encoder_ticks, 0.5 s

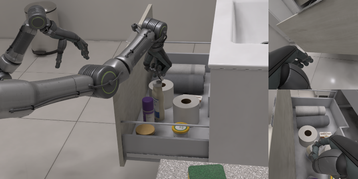R joints 73 -2 38 22 -88 18, 801 43 234, -42 20 -89, 90 21 -38, 0, tips 39 93 113, 35 131 144, 6 48 76, -12 45 70, -26 44 65. L joints 31 32 121 30 -110 24, 623 338 259, 0 0 -100, -100 0 0, 114, tips 18 13 147, 25 -124 148, 5 -124 149, -15 -125 145, -33 -123 122. Torso joints 385. Camera -63 -1275 1062, 45 75 -49, 83 -55 -7
2877,2026,2481,2296,1043,2257,0,39,93,113,35,131,144,6,48,76,-12,45,70,-26,44,65,2402,2411,3426,2392,794,2322,114,18,13,147,25,-124,148,5,-124,149,-15,-125,145,-33,-123,122,385

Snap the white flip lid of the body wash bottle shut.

2862,2045,2485,2334,1114,2269,0,39,93,113,35,131,144,6,47,77,-12,45,70,-26,44,65,2402,2411,3426,2392,794,2322,114,18,13,147,25,-124,148,5,-124,149,-15,-125,145,-33,-123,122,385
